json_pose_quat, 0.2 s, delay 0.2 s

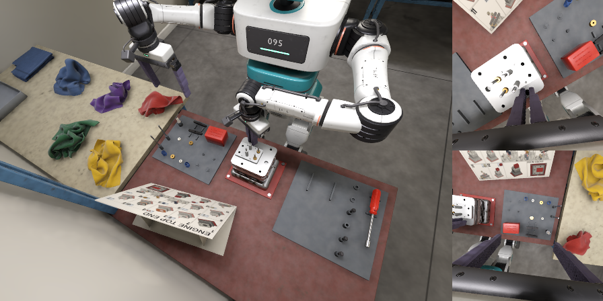R 383 -285 359, 0 0 -100, 0 -100 0, 128. L 367 14 167, 0 0 -100, -40 -92 0, 9. Base. Camera 724 209 866, -35 -34 -88, -47 87 -15
{"right": {"position": [0.383, -0.285, 0.359], "rotation": [0.001, -1.000, 0.000, 0.000], "gripper": 0.128}, "left": {"position": [0.367, 0.014, 0.167], "rotation": [0.002, -0.979, 0.204, -0.002], "gripper": 0.009}, "base": [0.000, 0.000, 0.000]}

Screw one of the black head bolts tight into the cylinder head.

{"left": {"position": [0.366, 0.015, 0.166], "rotation": [0.002, -0.966, 0.258, 0.000], "gripper": 0.024}}
